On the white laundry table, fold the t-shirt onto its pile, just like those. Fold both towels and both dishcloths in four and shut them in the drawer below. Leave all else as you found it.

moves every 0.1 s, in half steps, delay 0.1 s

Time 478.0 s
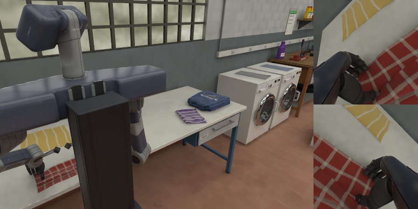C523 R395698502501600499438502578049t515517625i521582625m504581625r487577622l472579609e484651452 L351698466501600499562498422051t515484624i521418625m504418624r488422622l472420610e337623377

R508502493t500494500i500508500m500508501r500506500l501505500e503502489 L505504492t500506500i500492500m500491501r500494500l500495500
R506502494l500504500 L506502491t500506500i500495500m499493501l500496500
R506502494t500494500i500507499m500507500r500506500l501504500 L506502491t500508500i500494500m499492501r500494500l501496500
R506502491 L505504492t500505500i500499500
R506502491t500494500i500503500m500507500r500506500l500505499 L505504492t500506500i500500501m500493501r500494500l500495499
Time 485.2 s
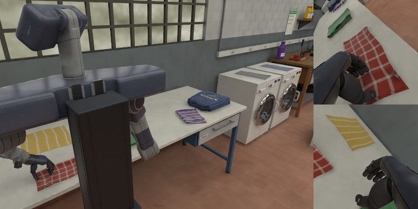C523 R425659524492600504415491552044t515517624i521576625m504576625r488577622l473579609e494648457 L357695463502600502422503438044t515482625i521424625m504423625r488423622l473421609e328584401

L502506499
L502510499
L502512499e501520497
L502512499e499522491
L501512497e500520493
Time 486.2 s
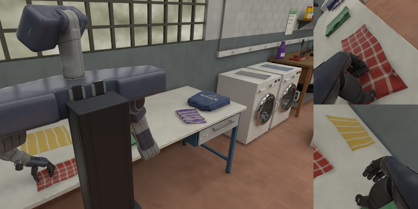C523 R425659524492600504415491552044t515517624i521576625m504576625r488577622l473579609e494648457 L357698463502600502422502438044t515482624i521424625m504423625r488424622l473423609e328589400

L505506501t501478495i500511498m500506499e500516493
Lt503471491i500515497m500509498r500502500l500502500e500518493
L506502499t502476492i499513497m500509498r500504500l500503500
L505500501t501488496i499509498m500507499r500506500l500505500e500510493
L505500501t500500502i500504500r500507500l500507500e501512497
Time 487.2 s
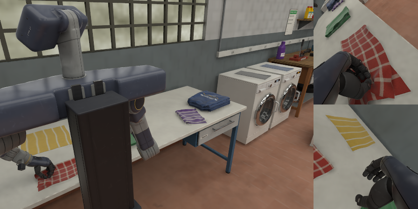C523 R425659524492600504415491552044t515517624i521576625m504576625r488577622l473579609e494648457 L359699465502600502422503438003t516458621i520442623m504438624r488440622l472438609e328593398

L504500502t500502501i500500501m500501501r500502500
L504500502t500498500i500501500m500501500l500501500
L505502501t501492497i500505498m500503499r500502500l500501500
L505502501t501489496i500506498m500504499l500502500
L505500501t501486494i500508497m500505499
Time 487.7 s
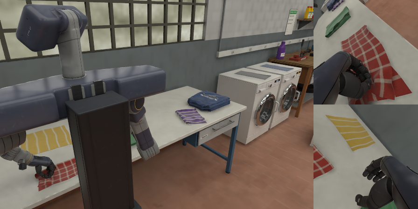C523 R425659524492600504415491552044t515517624i521576625m504576625r488577622l473579609e494648457 L360699466502600502422503438000t516456620i520445623m504441623r488443622l472440609e328593398

Lt502485493i500509497m500505499r500501500
L504500500t503482490i500512495m500505498r500502500l500501500
L505500501t503482491i499513495m500504499l500502500
Lt503482491i499514495m500504499r500502500
L503500501
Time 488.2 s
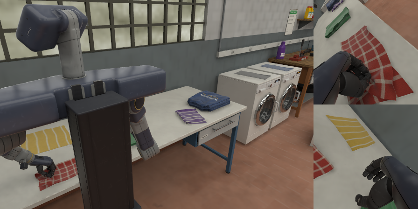C523 R425659524492600504415491552044t515517624i521576625m504576625r488577622l473579609e494648457 L361699466502600502422503438000t515450619i521444624m504446623r488445622l472443609e329593399

L503500501t504482491i499516494m501505499r500502500l500502500
Lt500510505i499499501m500499502r500504500l500503500
Lt500508505i499502501m500501502r500505500l500505500
Lt500505504m500502502r500506500l500505500
Lt500500502i500503501m500504501l501504500
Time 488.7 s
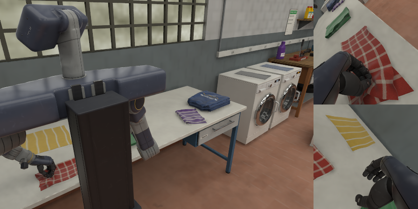C523 R425659524492600504415491552044t515517624i521576625m504576625r488577622l473579609e494648457 L361698467502600502422503438000t514457623i521446625m504447625r488450622l472448609e329593399

Lt501497501i500505500m500505500
Lt501496500i500506499m500505500
Lt501494498m500502499l500501500
Lt502479492i498514495m501507497
Lt504466484i497521491m501510495
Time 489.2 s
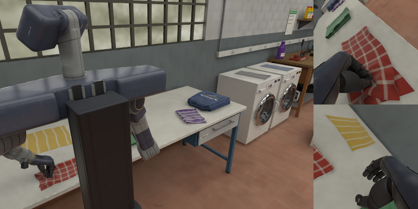C523 R425659524492600504415491552044t515517624i521576625m504576625r488577622l473579609e494648457 L361698467502600502422503438000t515456625i522448626m504451626r488453622l473451609e329592400

Lt505464481i497523489m501511494
L507496503498500501500t506465481
L511488507498500504500t506466482m502510495
L516484511
L516480511499498503500
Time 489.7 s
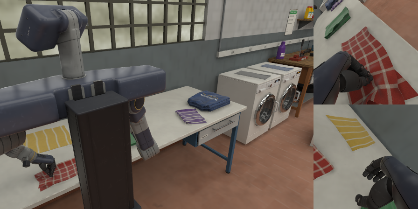C523 R425659524492600504415491552044t515517624i521576625m504576625r488577622l473579609e494648457 L363697468501600501422501438000t514451624i523450626m503453625r488453622l473451609e329591401

L515482510498500504500
L508490505498500501500
hold
Lt502508501i498499500m502496500r500496500l500496500
Li499500500m501496500r500497499
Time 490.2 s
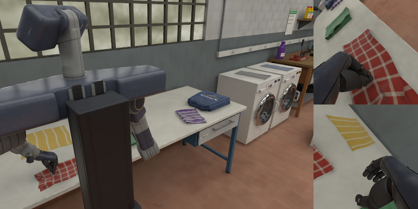C523 R425659524492600504415491552044t515517624i521576625m504576625r488577622l473579609e494648457 L365694470500600500422500437000t513449623i523450626m502453625r488453622l473451609e330587405

L497492495t501508501i499499500m501496500r500495500l500496500
L495482491502500499500t500506501r500498500
L491476489t500514501i501493500m499488502r500492500l500493500
L489474490502500499500t500512501i501494501m499494502r500497500
L491476489502500496500t499513501i500493500m499489502r500492500l500494500
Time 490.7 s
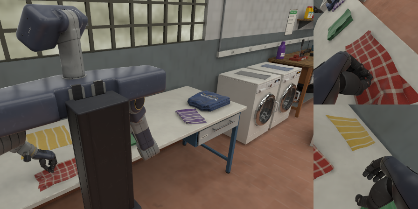C523 R425659524492600504415491552044t515517624i521576625m504576625r488577622l473579609e494648457 L363690468500600500422501437000t514459623i522445627m503446625r488445621l473444609e329584403

L489476490t500505500i499495500m500496500r500496500l500496500
L484474489502498499500t500508500i499492499m501491499r500491500l500492500
L476472484500492500500t501504500i500495499m501495499r500496500l500495500
L472472482500488500500t501507500i500493499m501492500r500492500l500492500
L470472481500488500500t501503501i499496500m500496500r500496500l500496500
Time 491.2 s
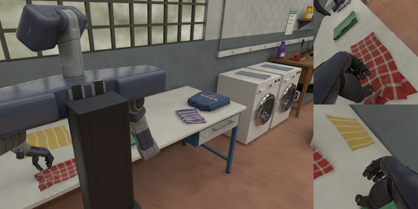C523 R425659524492600504415491552044t515517624i521576625m504576625r488577622l473579609e494648457 L358683465502600502425502434020t514471624i522435626m504436625r488437621l472434609e326579397

L470470481500490500500t501508501i499492500m500492500r500490500l500491500
L472470482500490500500t500504500i499496500m500495500r500496500l500497500
L472472482500488500500t500508500i500493500m500492500r500492500l500492500
L472472482500488500500t500512500i500489500m500489500r500488500l501491500
L480480486500492500500m500490500
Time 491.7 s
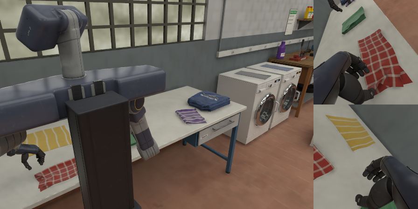C523 R425659524492600504415491552044t515517624i521576625m504576625r488577622l473579609e494648457 L350676460502600502432503426040t515480624i521426626m504425625r488425622l472424609e323572388

Ll500494500
Ll499496500
hold
Lt500501500i500499500l500498500
L517506513500504500500t500503500i500497500m500497500r500497500l501498500
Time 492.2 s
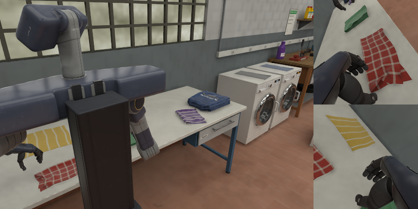C523 R425659524492600504415491552044t515517624i521576625m504576625r488577622l473579609e494648457 L348674459502600502434503425057t515489625i521417626m504417625r488416621l472415609e323570386

L539514533500508500500t500502500i500498500m500498500r500498500l500499500
L550520544498510501500t500505500i500495500m500495500r500495500l500496499
L554522547498512501500t500502500i500498500m500498500r500498500l500498500
L556520546501512502500t500506500i500494500m500494500r500494500l500494498
L555520544501512502500t500502500i500498500m500498500r500498500l500498499
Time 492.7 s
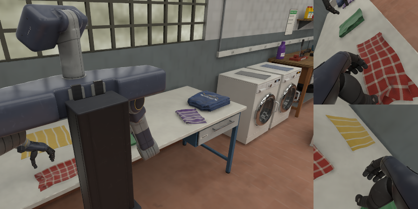C523 R425659524492600504415491552044t515517624i521576625m504576625r488577622l473579609e494648457 L359679470502600501428502431066t515494625i521413626m504413625r488412621l472410609e326574398

L552520543500510500500t500507500i500493500m500493500r500494500l500495498
L552522543500510500500
L540524534501508502500r500496500
L523526519
L512528509
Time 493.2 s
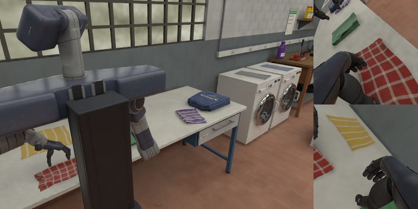C523 R425659524492600504415491552044t515517624i521576625m504576625r488577622l473579609e494648457 L372686481501600500422501438081t515501625i521405626m504405625r488405622l472405607e334580413

L510528505
L513528506
L513528506
L509524504
L503518501
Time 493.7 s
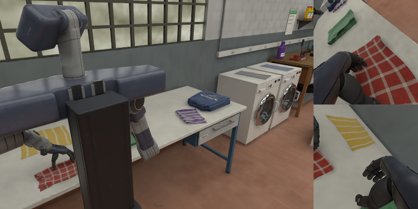C523 R425659524492600504415491552044t515517624i521576625m504576625r488577622l473579609e494648457 L375694483501600501422501437081t515501625i521405626m504405625r488405622l472404607e337588416

L502514499
L501514497
L501512497
L499512498
L501510497
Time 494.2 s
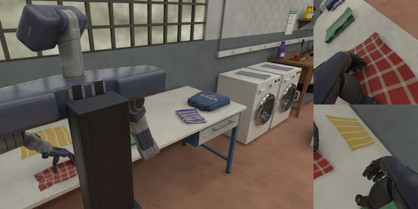C523 R425659524492600504415491552044t515517624i521576625m504576625r488577622l473579609e494648457 L375698483501600501422501437081t515501625i521405626m504405625r488405622l472404607e339592416

L501504497m500501500r500502500l500502501
Lt500498500r500505500l500504501
Lt501485501i500506501m500504500
Lt501471500i499513501m500508500
Lt502461496i499519500m500511499r500502500l500500501
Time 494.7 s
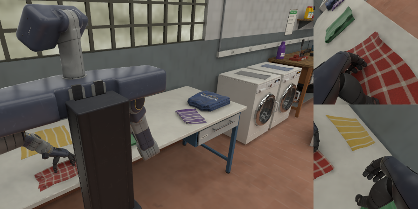C523 R425659524492600504415491552044t515517624i521576625m504576625r488577622l473579609e494648457 L375698483500600501422501437075t515498625i521408626m504407625r488409622l472409608e339593416

Lt502466495i500517499m500510499r500503500l500502501
L502506496501500497500t502477493i500516497m500512499r500508500l500508501
Lt500494497i500509498m500508500l500507501
L498504497t499509502i500503499m500505500r500508500l500507500
Lt498527505i501490501m500495501r500501500l500501500
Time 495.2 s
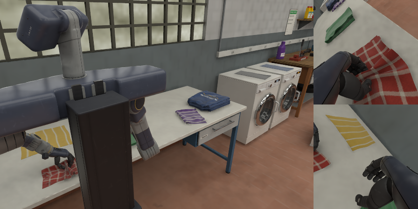C523 R425659524492600504415491552044t515517624i521576625m504576625r488577622l473579609e494648457 L375699484502600501422502437018t517460619i520430624m504424624r488417622l472416609e339594416

Lt499519504i501496501m500501501r500506500l500504500
Lt499517502i501491501m500497501r500501500l500501500
Li500497501m500501501r500503500l500503500
Lt500510501i500497500l500501500
Lt500504501r500502500
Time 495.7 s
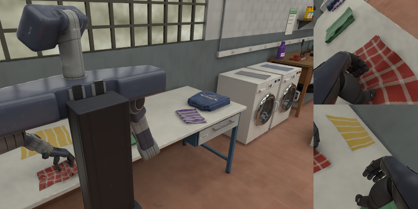C523 R425659524492600504415491552044t515517624i521576625m504576625r488577622l473579609e494648457 L375698484501600501422502437046t515482624i521422626m504422625r488422622l472420609e339593416

Lt501496500i500503500m500501500r500505500l500505500
Lt501485498i500508499m500504499
L498504497502500499500t502474494i499514498m500507498
Lt503466489i499518496m500510497r500503500l500503500
Lt503475491i500515496m500510498r500505500l500505500
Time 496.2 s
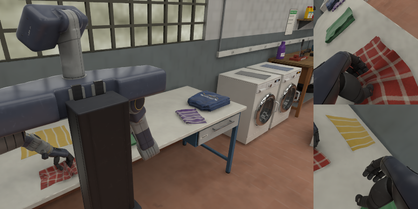C523 R425659524492600504415491552044t515517624i521576625m504576625r488577622l473579609e494648457 L375699483502600501422502437020t516465621i521432624m504428624r488427622l472425609e339594416

Lt501488496i500510498m500508499r500507500l500507500
L501500497t500494499m500506500r500507500l500507500
Lt500496500r500505500l500505500
Lr500505500l500504500
Lt500496499i500508498m500503500r500504500l500504500
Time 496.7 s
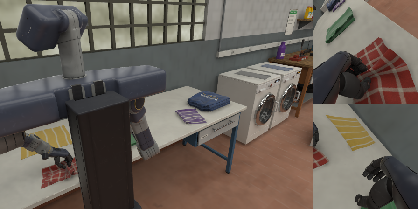C523 R425659524492600504415491552044t515517624i521576625m504576625r488577622l473579609e494648457 L375699483502600502422503437002t517454619i521438624m504437623r488436622l472434609e338594416

Lt500494498i500509498m500504500
Lt500492497i500510497r500502500l500502500
Lt502484492i499515495m501507498r500502500l500502500
Lt502483492r500502500
Lt502482491i499516494m501507497
L501502497500500500500i500517494r500502499l501502500
Lt502482491m500507497
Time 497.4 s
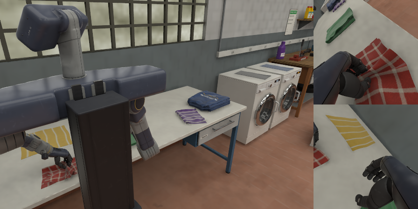C523 R425659524492600504415491552044t515517624i521576625m504576625r488577622l473579609e494648457 L375698484502600502422503437000t517454619i521438625m505439624r488441622l472440609e338594416

Lr500502500
Lt502481490m500508497r500502500l500501500
Li499518493
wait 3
Li498519493m500508497
hold
Lr500502500
Lt502480490l500501500
Lm501508497
hold
L498496497i501520493
L498488497r500502499
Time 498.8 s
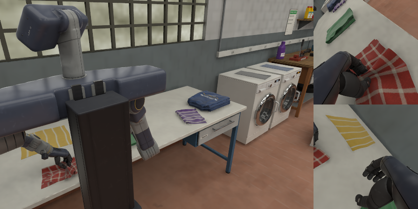C523 R425659524492600504415491552044t515517624i521576625m504576625r488577622l473579609e494648457 L375698483502600502422503437000t516454620i519438625m504440625r487443622l473442609e338594415

L499480498t502479489m500509496l500501500
L501476497i499520492
L501476497
L501476497r500502500l500501500
L502476499
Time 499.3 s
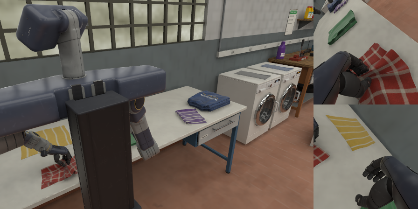C523 R425659524492600504415491552044t515517624i521576625m504576625r488577622l473579609e494648457 L375694483502600502422503437000t518454620i522438626m504440625r487444622l472443609e337590415

L502476499
L501476497
L501476497
L501470497
L502462499
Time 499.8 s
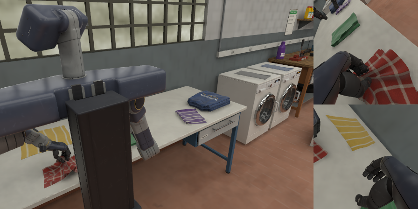C523 R425659524492600504415491552044t515517624i521576625m504576625r488577622l473579609e494648457 L375687483502600502422503437000t518454620i522438626m504440625r487445622l472444609e336584415

L502458499i498521492
L501456497498500501500
L501456497m500509496
L502456499498500501500t501478488m500510496
L499458498
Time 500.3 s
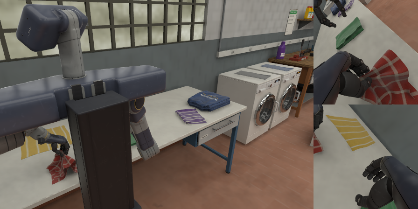C523 R425659524492600504415491552044t515517624i521576625m504576625r488577622l473579609e494648457 L375676483501600501422502437000t519454621i523438626m504440625r487445622l472444609e335573414

L501458497t501477488
L501456497498500501500l500501500
L501456497r500501500
L502470499i496521492
L502488499m501510496
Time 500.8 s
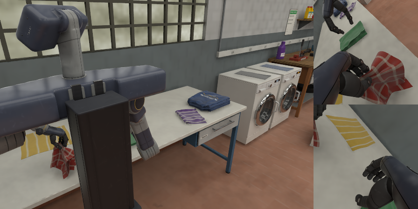C523 R425659524492600504415491552044t515517624i521576625m504576625r488577622l473579609e494648457 L375664483500600500422500437000t519454621i524438626m503441625r487445622l472444609e336563413

Lr500501499
Lt502477487i500522491
Lt502476487r500501500l500501500
L501498497501500502500
hold
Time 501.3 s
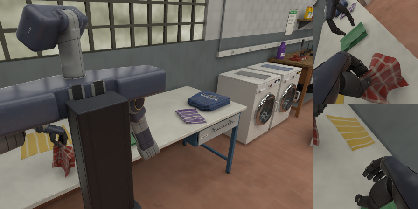C523 R425659524492600504415491552044t515517624i521576625m504576625r488577622l473579609e494648457 L375663483500600500422500437000t518454621i521438626m503442625r487446621l472445609e336562413

Li499523491
hold
Lm501510495
hold
hold
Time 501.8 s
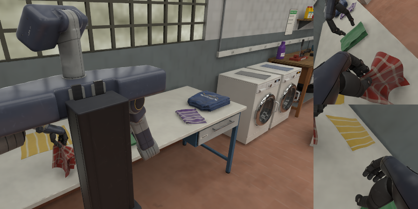C523 R425659524492600504415491552044t515517624i521576625m504576625r488577622l473579609e494648457 L375663483500600500422500437000t519454621i523438626m504442625r487447622l472445609e336561413

hold
hold
hold
hold
hold
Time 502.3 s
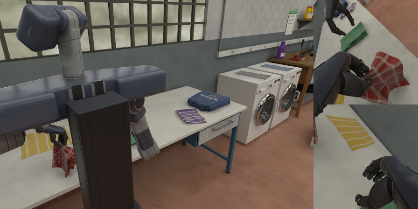C523 R425659524492600504415491552044t515517624i521576625m504576625r488577622l473579609e494648457 L375663483500600500422500437000t519454621i523438626m504442625r487447622l472445609e336561413

hold
hold
L501500497507500489500
L501502497517500478500
L498502497522500475500
L498502497522500475500
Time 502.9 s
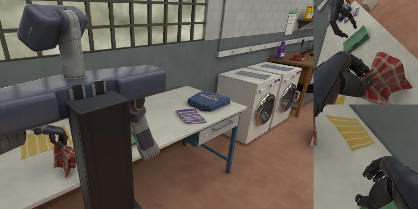C523 R425659524492600504415491552044t515517624i521576625m504576625r488577622l473579609e494648457 L376663484508600506422510438000t519454621i523438626m504442625r487447622l472445609e332568408

L498502497521500473500
L501504497521500473500r500501500
L502504499522500475500
L502504499520500476500
L499504498519500474500
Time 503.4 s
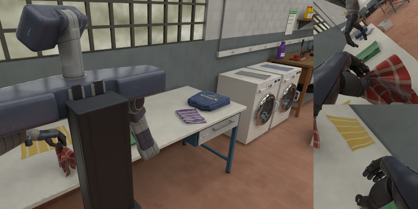C523 R425659524492600504415491552044t515517624i521576625m504576625r488577622l473579609e494648457 L376664484532591526429541443000t519454621i523438627m504441626r487447622l472445609e326590393

L499506498521500473500
L502506499522500475500
L503506498520500476500
L503504498519500474500
L502506499519500474500
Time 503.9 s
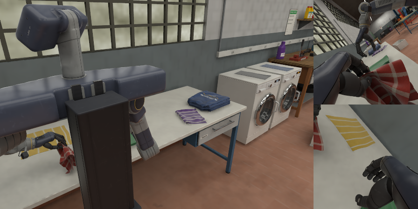C523 R425659524492600504415491552044t515517624i521576625m504576625r488577622l473579609e494648457 L377665485552574542442567454000t519453621i523438627m504441626r487447622l472445609e330610386

L503506501519500474500
L503506501519500477500
L502504499512500486500
hold
hold
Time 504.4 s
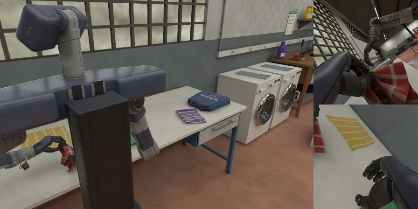C523 R425659524492600504415491552044t515517624i521576625m504576625r488577622l473579609e494648457 L378666486566553553458584467000t519453620i523437627m504441626r487447622l472445609e339622388

hold
hold
hold
hold
hold
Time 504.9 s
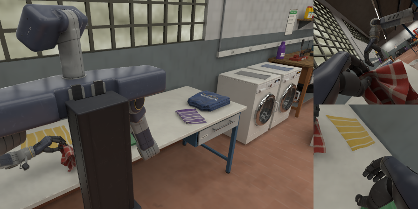C523 R425659524492600504415491552044t515517624i521576625m504576625r488577622l473579609e494648457 L378666486566553553458585467000t519453620i523437627m504441626r487447622l472445609e339622388

hold
hold
hold
hold
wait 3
L500508496
